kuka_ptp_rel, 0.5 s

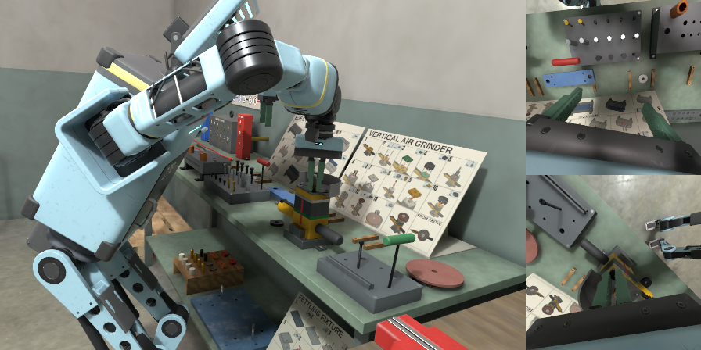R joints 153 26 -118 101 -61 76 158, 489 -119 161, 0 -2 -100, -100 8 0, 9. L joints 152 79 -88 122 -65 115 -119, 347 386 255, 1 1 -100, -21 98 0, 106. Torso joints 388. Base. Camera 379 -1048 407, -2 97 -24, 100 3 7

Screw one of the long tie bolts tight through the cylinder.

R: PTP_REL {A1 -4.61, A2 1.94, A3 6.42, A4 0.09, A5 -4.33, A6 4.54, A7 -40.28}
R: GRIP(21.2)
L: PTP_REL {A1 0.03, A2 0.03, A3 0.02, A4 -0.14, A5 -0.03, A6 0.06, A7 -0.15}
